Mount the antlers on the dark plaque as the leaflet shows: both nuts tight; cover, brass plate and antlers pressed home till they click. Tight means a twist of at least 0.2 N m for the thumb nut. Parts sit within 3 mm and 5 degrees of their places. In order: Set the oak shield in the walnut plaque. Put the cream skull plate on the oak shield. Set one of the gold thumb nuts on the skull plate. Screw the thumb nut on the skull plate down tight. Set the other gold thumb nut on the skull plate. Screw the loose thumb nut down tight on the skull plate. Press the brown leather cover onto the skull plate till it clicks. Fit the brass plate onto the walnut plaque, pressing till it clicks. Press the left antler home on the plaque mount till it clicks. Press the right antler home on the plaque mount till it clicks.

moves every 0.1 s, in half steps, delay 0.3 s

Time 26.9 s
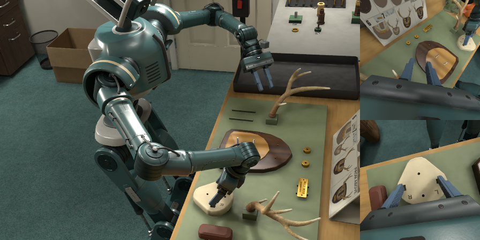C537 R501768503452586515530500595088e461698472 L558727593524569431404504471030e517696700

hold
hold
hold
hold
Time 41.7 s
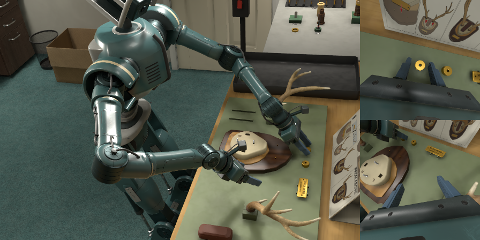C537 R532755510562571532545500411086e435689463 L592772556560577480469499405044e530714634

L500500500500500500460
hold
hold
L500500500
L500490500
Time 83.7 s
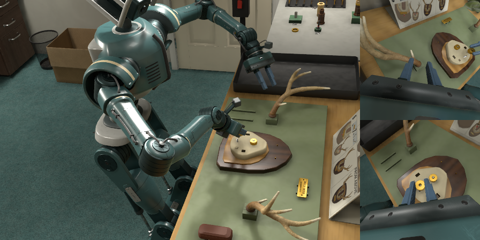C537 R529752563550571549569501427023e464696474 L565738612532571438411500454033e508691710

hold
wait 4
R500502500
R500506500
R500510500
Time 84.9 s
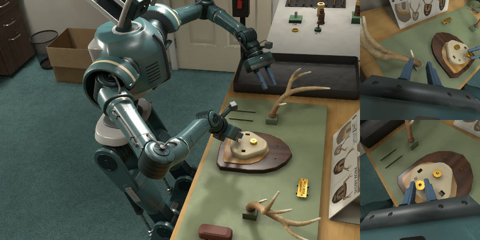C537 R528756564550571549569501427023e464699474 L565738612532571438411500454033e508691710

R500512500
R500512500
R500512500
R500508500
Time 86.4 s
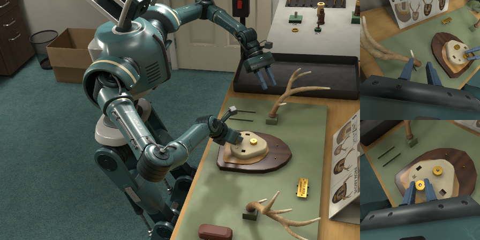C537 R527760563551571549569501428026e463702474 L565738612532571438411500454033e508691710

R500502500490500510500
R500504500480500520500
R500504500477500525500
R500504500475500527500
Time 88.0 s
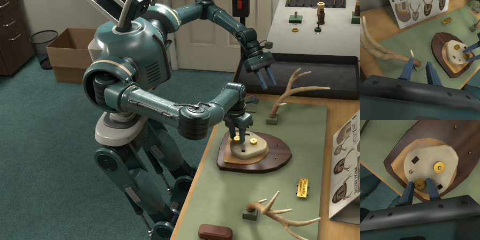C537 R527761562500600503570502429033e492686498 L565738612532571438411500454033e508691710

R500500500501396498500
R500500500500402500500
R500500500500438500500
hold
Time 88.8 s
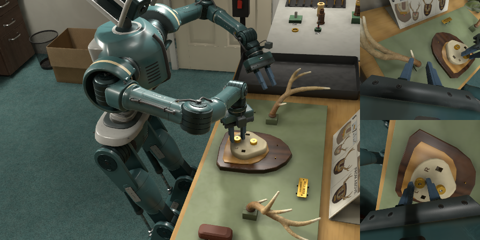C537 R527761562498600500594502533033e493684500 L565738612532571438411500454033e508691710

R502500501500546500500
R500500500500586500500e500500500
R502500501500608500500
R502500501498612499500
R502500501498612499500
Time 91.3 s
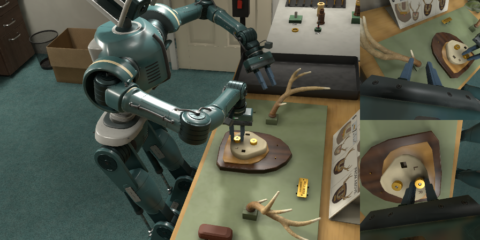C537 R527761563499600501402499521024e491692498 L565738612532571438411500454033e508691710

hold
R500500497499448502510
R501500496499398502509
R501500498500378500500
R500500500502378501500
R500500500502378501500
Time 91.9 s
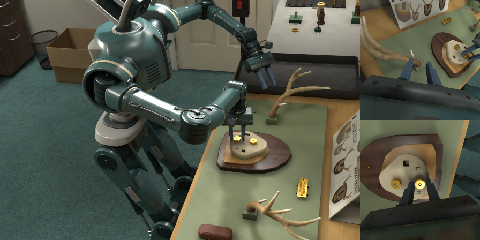C537 R527761562498600500400498497034e492692499 L565738612532571438411500454033e508691710

R500500500502378501500
R500500500503378500500e505482504
R500500500503378500500
R500500500501378498500
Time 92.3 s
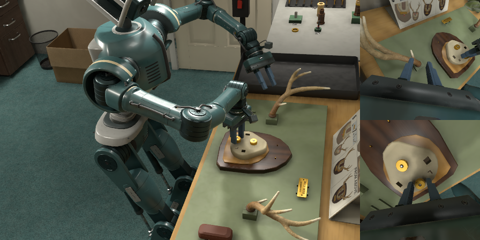C537 R527761562498600500439499420033e492690499 L565738612532571438411500454033e508691710

R500500500500378500500
R500500500502378501500
R500500500502378501500
R500500500503376500500
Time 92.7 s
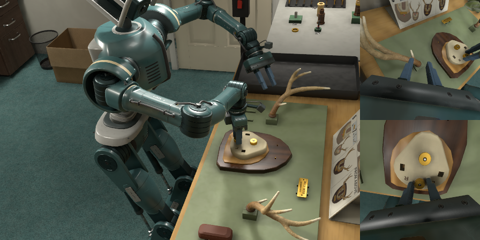C537 R527761562499600500524500403033e493687499 L565738612532571438411500454033e508691710

R500500500503376500500
R501500498500378500500
R500500500500378500500
R500500500502378501500
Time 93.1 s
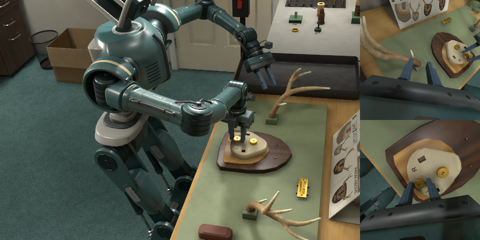C537 R527761562498600500591502458033e493686499 L565738612532571438411500454033e508691710

R500500500502378501500
R500500500502378501500e502488501
R499500502502378501500
R500500500502378501500
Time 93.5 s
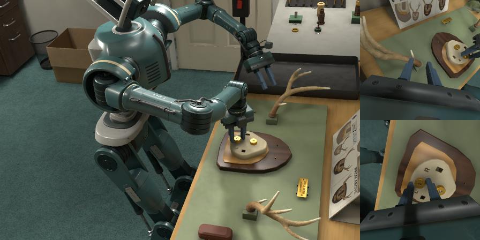C537 R527761562498600500589502545033e493685500 L565738612532571438411500454033e508691710

R500500500503378500500
R500500500503378500500
R500500500500376500500
R500500500500376500500
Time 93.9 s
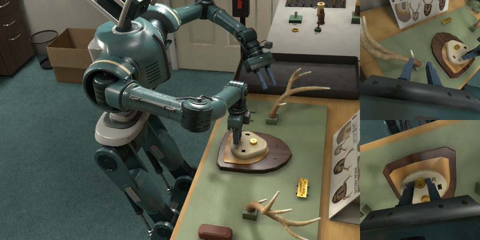C537 R527761562498600500521500598033e494683500 L565738612532571438411500454033e508691710

R500500500502386501500
R500500500502428501500
R500500500500472500500
hold
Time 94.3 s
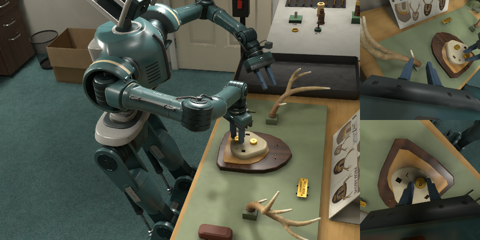C537 R527761562498600500437499578033e494682500 L565738612532571438411500454033e508691710

hold
R500500500500550500467e500496500
R500500500498600499500
R500500500498622499500
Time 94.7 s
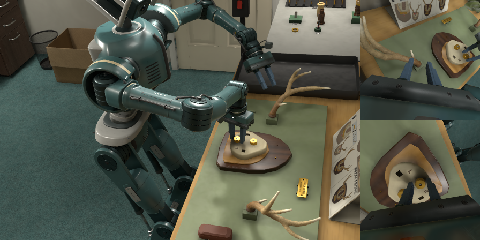C537 R527761562498600500422499562033e494682500 L565738612532571438411500454033e508691710

R501500498498624499500
R501500498498624499500
R501500498498622499500e500502500
R501500498497622500500
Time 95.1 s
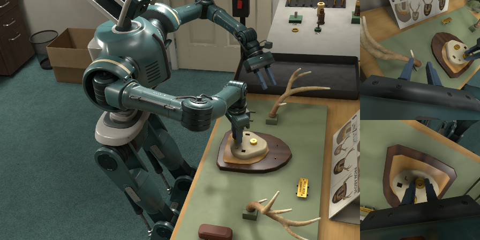C537 R527761562498600500479500598024e494682500 L565738612532571438411500454033e508691710

R501500498497622500500
R501500498497624500500
R501500498497624500500
R501500498496622502500e504498505
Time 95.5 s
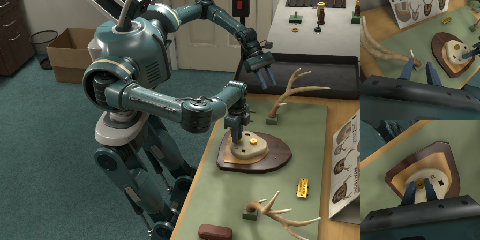C537 R527761562498600501563500578024e493683500 L565738612532571438411500454033e508691710

R501500498496622502500
R501500498497624500500
R501500498497624500500
R501500498499622502500
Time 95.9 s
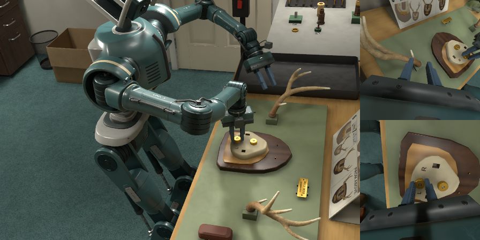C537 R527761562499600501600501499024e493684499 L565738612532571438411500454033e508691710

R501500498497622500500
R501500498497622500500
R501500498497622500500
R501500498498624499500
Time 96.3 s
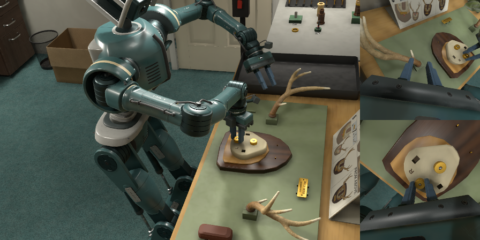C537 R527761562498600500570501429024e493686499 L565738612532571438411500454033e508691710

R501500498497624500500
R501500498497622500500e500504503
R501500498497622500500
R501500498496622499500
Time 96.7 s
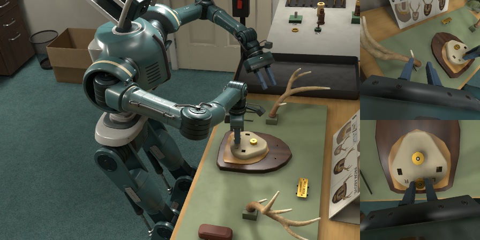C537 R527761562498600501477500403024e492688499 L565738612532571438411500454033e508691710

R501500498496622499500
R501500498497624500500
R501500498499616502500
R501500498499572502500e502502504
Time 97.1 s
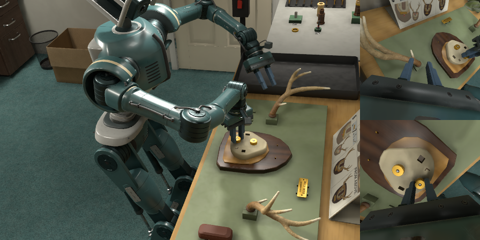C537 R527761562499600501410499457024e492690498 L565738612532571438411500454033e508691710

R501500498499528502500
hold
hold
R500500500500500500500
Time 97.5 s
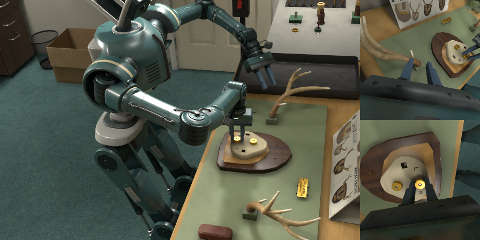C537 R527761562499600500402499520024e491692498 L565738612532571438411500454033e508691710

hold
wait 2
R501500498499448502510
R501500498499398502509
R502500501502378501500
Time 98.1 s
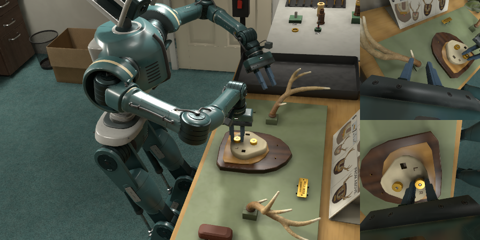C537 R527761562499600500403499523024e491692498 L565738612532571438411500454033e508691710

R499500502502378501500
R499500502502376501500
R500500500502376501500
R500500500501378498500
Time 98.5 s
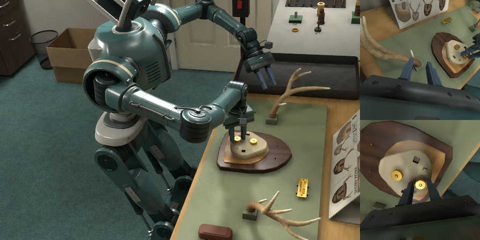C537 R527761562498600500410499456033e492690499 L565738612532571438411500454033e508691710

R500500500501378498500e505482504
R500500500502376501500
R500500500502378501500
R500500500502378501500
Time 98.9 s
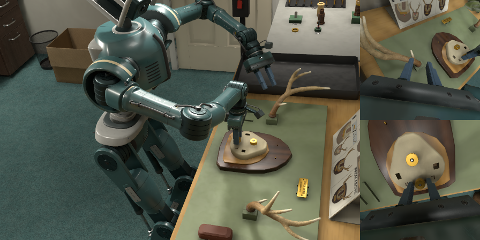C537 R527762562499600500479500402033e492689499 L565738612532571438411500454033e508691710

R500500500503378500500
R500500500503376500500
R498500499500376500500
R500500500500378500500
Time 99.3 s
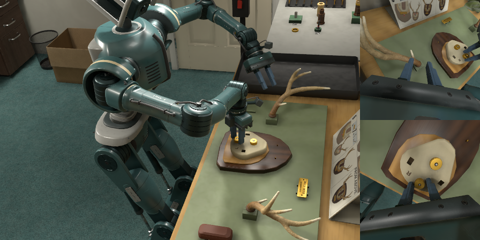C537 R527761562498600500563501422033e493686499 L565738612532571438411500454033e508691710

R500500500502378501500
R500500500502378501500
R500500500502378501500e502488501
R500500500502376501500
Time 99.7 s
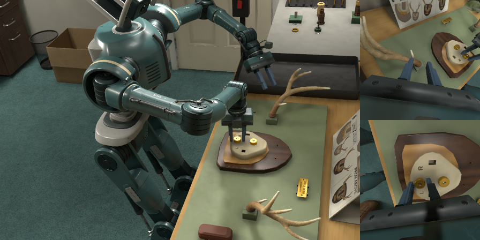C537 R527762562498600500599502490033e493685500 L565738612532571438411500454033e508691710

R500500500502376501500
R500500500503378500500
R500500500503378500500
R500500500500378500500
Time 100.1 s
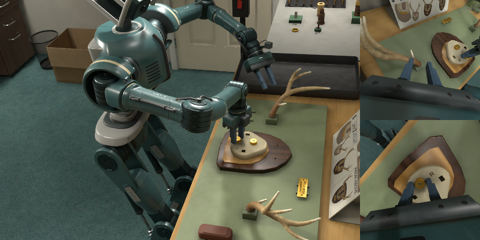C537 R527762562498600500561501579033e494683500 L565738612532571438411500454033e508691710

R502500501500378500500
R502500501502378501500
R500500500502386501500e502488501
R498500499500426500500
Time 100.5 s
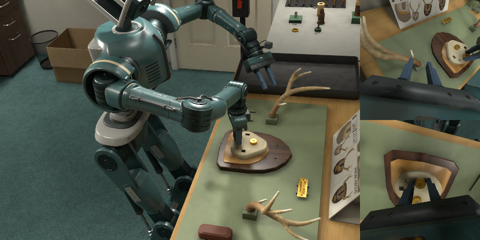C537 R527762562498600500477500597033e494683500 L565738612532571438411500454033e508691710

R498500499500472500500
R500498500
R500500500500500500500
hold
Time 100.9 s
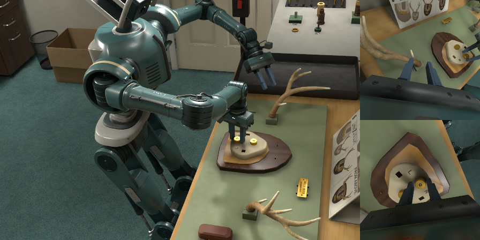C537 R527762562498600500422499563033e494681501 L565738612532571438411500454033e508692710

R500500500500508500467
R500500500500550500500
R500500500500596500500
R501500498498618499500
R501500498498622499500
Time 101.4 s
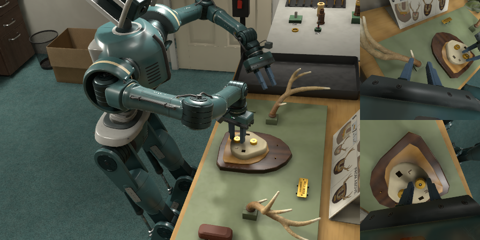C537 R527761562498600500423499564032e494681501 L565738612532571438411500454033e508691710

R501500498497622500500
R501500498497622500500
R501500498497624500500
R501500498497624500500
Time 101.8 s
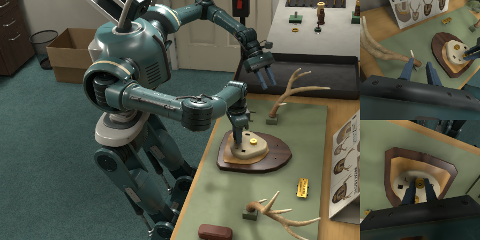C537 R527761562498600500478500598023e494682500 L565738612532571438411500454033e508691710

R501500498497622500500
R501500498497622500500e502498504
R501500498497622500500
R501500498497622500500
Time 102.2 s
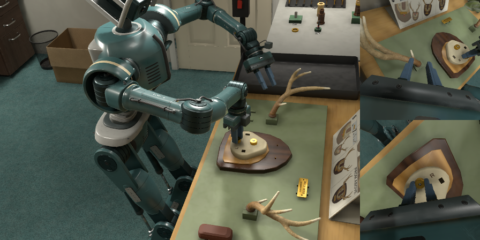C537 R527761562498600501571501570023e493684500 L565738612532571438411500454033e508691710

R501500498497624500500
R501500498497624500500
R501500498497622500500
R501500498497622500500
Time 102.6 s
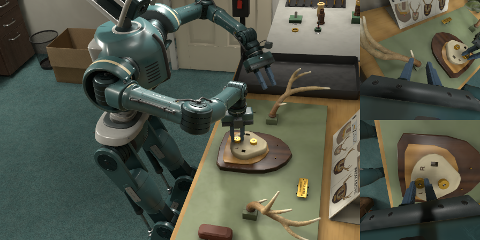C537 R527761562499600501599501489023e493684499 L565738612532571438411500454033e508691710

R501500498497624500500
R501500498497624500500
R501500498497622500500e502502504
R501500498497622500500
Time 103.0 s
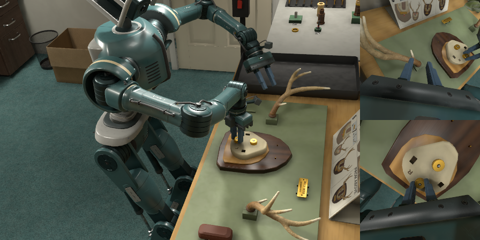C537 R527762562498600500553501415023e493687499 L565738612532571438411500454033e508691710

R501500498497622500500
R501500498496622499500
R501500498496624502500
R501500498496624502500
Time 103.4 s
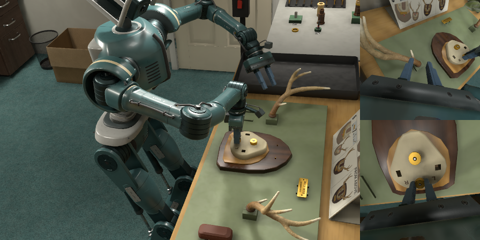C537 R527762562498600501467500406023e492688499 L565738612532571438411500454033e508691710

R501500498497622500500
R501500498497614500500
R501500498497574500500e502502504
hold
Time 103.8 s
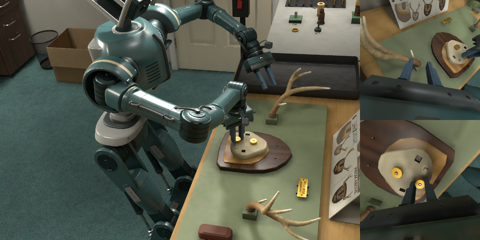C537 R527762562499600501410499457023e492691498 L565738612532571438411500454033e508691710

R501500498499504502500
hold
hold
R500500500500500500500
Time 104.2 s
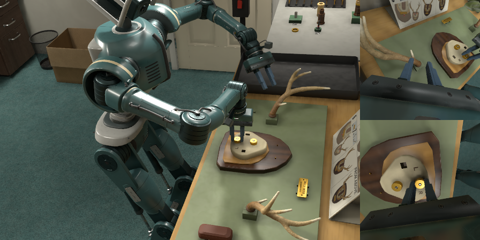C537 R527762562499600500402499521023e491692499 L565738612532571438411500454033e508691710

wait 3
R501500498500448500510
R501500498500398500500
R500500500502378501500
R500500500502378501500
R500500500500378500500
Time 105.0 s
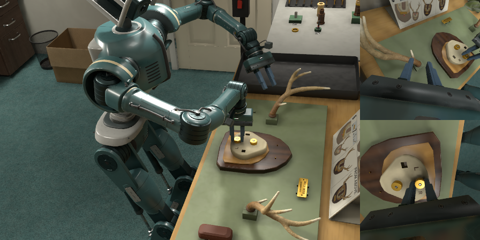C537 R527762562499600500400499509028e491692498 L565738612532571438411500454033e508691710

R500500500500378500500
R499500502502378501500
R500500500502378501500e505482504
R500500500503378500500
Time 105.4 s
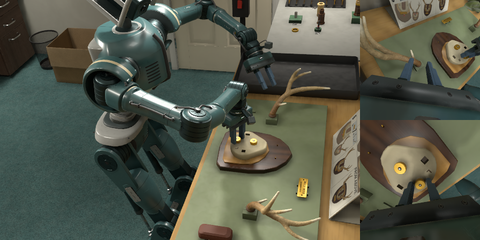C537 R527762562498600500431499428033e492690499 L565738612532571438411500454033e508691710

R500500500503378500500
R500500500502378501500
R500500500500378500500
R500500500500376500500
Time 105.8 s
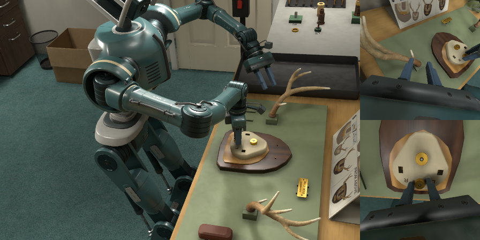C537 R527762562498600500513500401033e493687499 L565738612532571438411500454033e508691710

R500500500502376501500
R500500500502378501500
R500500500503378500500
R500500500503378500500
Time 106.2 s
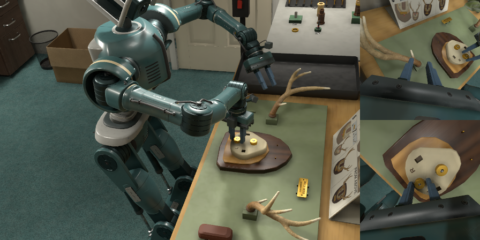C537 R527762562498600499585501448033e493686500 L565738612532571438411500454033e508691710

R500500500502378501500e502488501
R500500500502378501500
R500500500500378500500
R500500500500378500500
